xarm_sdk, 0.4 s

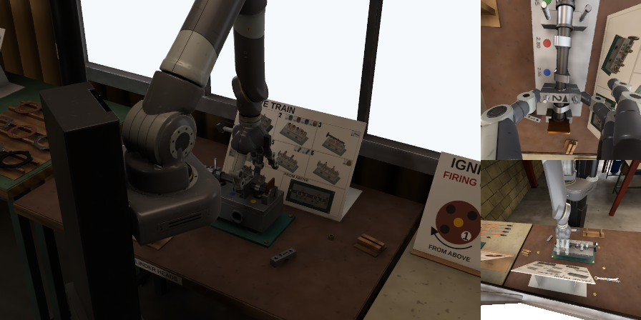R 407 250 152, 0 1 -100, 86 51 1, 70, tips 0 -49 176, 30 94 176, 0 45 178, -30 103 174. Base. Camera -316 -1042 1078, 41 76 -51, 88 -47 0
arm.set_servo_cartesian([406.8, 249.7, 152.4, 179.7, -0.7, 120.4])
arm.set_gripper_position(392)
arm.move_thumb(0.0, -48.6, 175.7)
arm.move_index(30.3, 94.2, 176.5)
arm.move_middle(0.0, 44.8, 178.0)
arm.move_ring(-30.3, 102.7, 173.6)
base.move(0.0, 0.0, 0.0)

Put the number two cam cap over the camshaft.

arm.set_servo_cartesian([406.6, 250.0, 158.5, 179.7, -0.7, 120.4])
arm.set_gripper_position(422)
arm.move_thumb(0.0, -52.0, 175.7)
arm.move_index(30.3, 94.1, 176.6)
arm.move_middle(0.0, 48.2, 178.1)
arm.move_ring(-30.3, 103.6, 173.1)
